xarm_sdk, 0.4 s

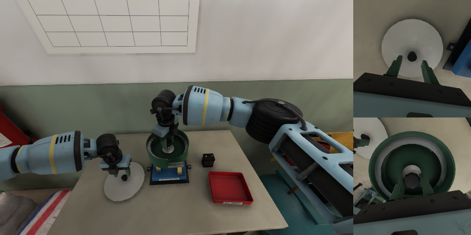R 474 20 215, 0 -1 -100, 81 -59 1, 38. L 421 246 64, 0 1 -100, 0 -100 -1, 51. Base. Camera 118 -4 624, 80 -4 -60, -4 -100 0
right.set_servo_cartesian([474.3, 19.8, 215.0, 179.5, 0.4, 54.0])
right.set_gripper_position(294)
left.set_servo_cartesian([420.7, 245.5, 63.9, -179.5, -0.1, 0.3])
left.set_gripper_position(390)
base.move(0.0, 0.0, 0.0)

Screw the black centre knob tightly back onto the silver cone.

right.set_servo_cartesian([474.4, 19.7, 206.8, 179.5, 0.4, 54.0])
right.set_gripper_position(0)
left.set_servo_cartesian([420.6, 245.6, 63.9, -179.5, -0.1, 0.3])
base.move(-0.1, 0.1, 0.0)
